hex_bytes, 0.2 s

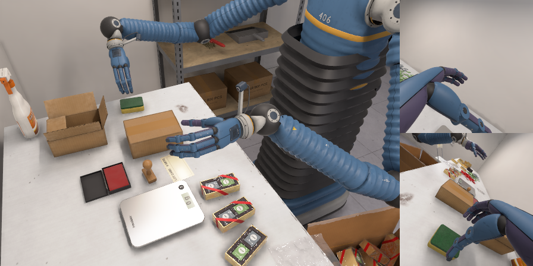R -289 696 1067, 14 98 -15, 18 -18 -97, 86, tips 15 -9 141, 23 92 142, 6 92 142, -10 93 137. L -52 513 576, -98 17 11, 17 34 92, 116, tips 15 27 139, 23 -111 142, 6 -111 142, -11 -111 137. Camera 1555, 0 67 74, 100 0 0

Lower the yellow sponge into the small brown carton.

7FD81384185B7BF79F4268008008008008008008008008008008008007FF7FB802800800800000800800800800800800800800800800800800
